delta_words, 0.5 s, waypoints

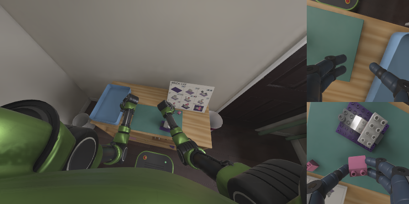R 136 898 395, -4 100 0, -95 -4 -30, 26, tips 0 -22 144, 12 21 146, -12 21 146. L -223 839 399, 0 100 0, -100 0 5, 42, tips 0 30 145, 12 -29 146, -12 -28 146. Base. Camera 1016, 0 85 52, 100 0 0

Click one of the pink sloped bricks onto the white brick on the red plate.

R left 9 down 6 near 51 tipnear 1 cw 36 close 15t500519493i500483494m500484495 L right 0 open 1t500500500i500500500m500500500 B500500500
